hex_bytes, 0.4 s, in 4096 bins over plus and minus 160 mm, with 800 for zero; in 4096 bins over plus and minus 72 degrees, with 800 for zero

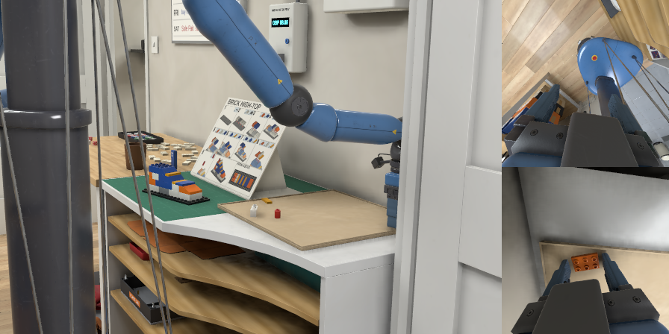R 379 429 1508, 0 100 1, -70 0 -71, 61. L -516 352 1514, -2 100 -9, 93 -1 -36, 94. Base. Camera 451, 0 19 98, 100 -1 0

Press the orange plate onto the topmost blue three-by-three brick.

7FF7FF808800800800622800800800800800800000800800800
